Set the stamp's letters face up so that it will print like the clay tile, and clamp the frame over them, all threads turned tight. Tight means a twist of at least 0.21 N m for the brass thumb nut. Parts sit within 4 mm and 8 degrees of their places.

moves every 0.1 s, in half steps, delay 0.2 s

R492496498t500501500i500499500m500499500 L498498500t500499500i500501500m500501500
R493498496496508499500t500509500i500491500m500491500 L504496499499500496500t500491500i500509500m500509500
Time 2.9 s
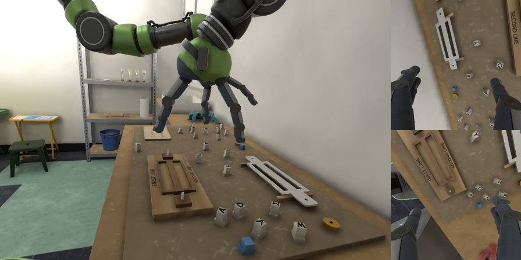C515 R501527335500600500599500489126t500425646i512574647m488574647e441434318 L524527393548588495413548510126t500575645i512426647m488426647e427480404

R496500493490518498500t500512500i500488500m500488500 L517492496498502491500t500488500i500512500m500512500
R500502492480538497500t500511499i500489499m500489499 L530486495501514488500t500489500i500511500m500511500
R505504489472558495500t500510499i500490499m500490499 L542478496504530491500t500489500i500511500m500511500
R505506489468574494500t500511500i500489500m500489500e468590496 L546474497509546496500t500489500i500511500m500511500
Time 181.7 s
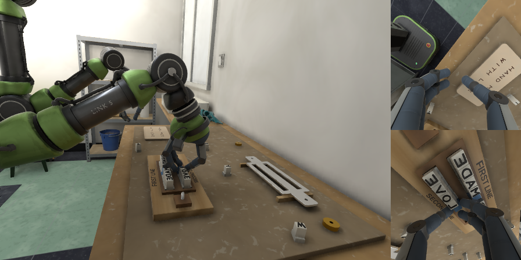C515 R493561364489596527403484516010t500487644i512517647m488512646e411537317 L434550449501600500565500576021t500520646i512481647m488482647e354541410

hold
Rt500495502
Rt500494502
hold
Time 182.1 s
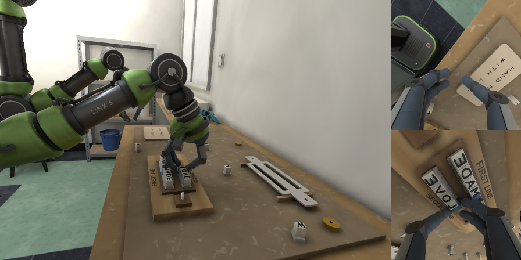C515 R493561365489596527403484516013t500485644i512518647m488514646e411537317 L434550449501600500565500576021t500520646i512481647m488482647e354541410

Rt500494502
Rt500494502
Rt500494502
R500496498t500493502
R499488498
R499470498
R499448498t500501500i500499500m500502500
R498440500t500502499i500501499m500504500
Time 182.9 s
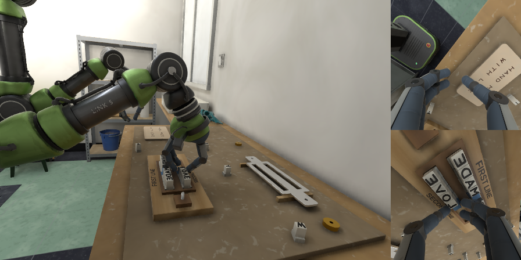C515 R493560364489596527403484516020t500479646i512518647m488514646e411537317 L434550449501600500565500576021t500520646i512481647m488482647e354541410

R498448500
R498464500m500503500
R498480500
hold
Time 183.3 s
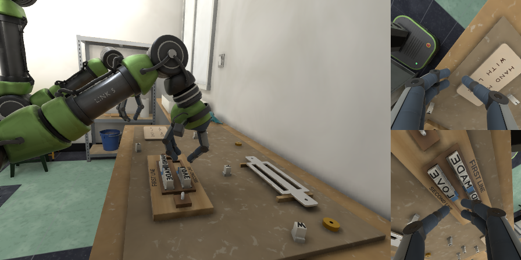C515 R493551364489596527403484516020t500480646i512518646m488517646e414536318 L434550449501600500565500576021t500520646i512481647m488482647e354541410

hold
hold
B500501500
B503508500
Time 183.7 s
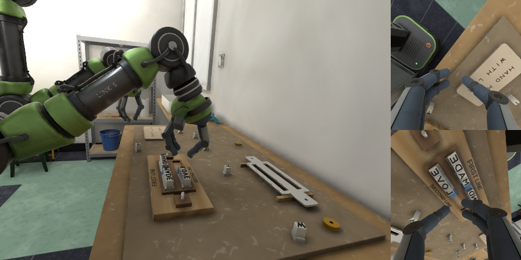C515 R493550364489596527403484516021t500480645i512519646m488518646e415536319 L434550449501600500565500576021t500520646i512481647m488482647e354541410

B508520501
B514534501
B518545501
B521551501
